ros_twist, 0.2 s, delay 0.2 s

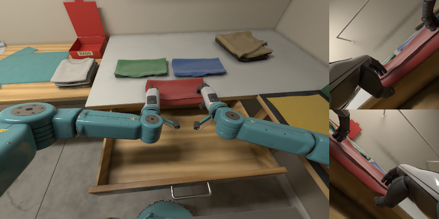R 559 -203 848, 58 0 -82, 82 0 58, 48, tips 15 16 124, 22 78 125, 4 79 125. L 567 2 849, 58 0 -82, -82 0 -58, 48, tips 15 -16 124, 21 -78 125, 4 -79 125. Base. Head -5 52. Camera 170 -7 1288, 61 -5 -79, -9 -100 0

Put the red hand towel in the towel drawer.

right_twist: {linear: {x: 0.009, y: 0.004, z: 0.020}, angular: {x: 0.01, y: 0.49, z: 0.00}}
right_gripper: {position: 0.035}
right_thumb: {thumb_x: 0.000, thumb_y: 0.006, thumb_z: 0.000}
right_index: {index_x: 0.000, index_y: -0.008, index_z: 0.000}
right_middle: {middle_x: 0.000, middle_y: -0.012, middle_z: 0.000}
left_twist: {linear: {x: 0.010, y: -0.002, z: 0.018}, angular: {x: -0.01, y: 0.52, z: 0.00}}
left_gripper: {position: 0.034}
left_thumb: {thumb_x: 0.001, thumb_y: -0.011, thumb_z: 0.000}
left_index: {index_x: 0.000, index_y: 0.015, index_z: 0.000}
left_middle: {middle_x: 0.000, middle_y: 0.015, middle_z: 0.000}
cmd_vel: {linear: {x: 0.000, y: 0.000}, angular: {z: 0.00}}
head: {pan: 0.00, tilt: 0.00}
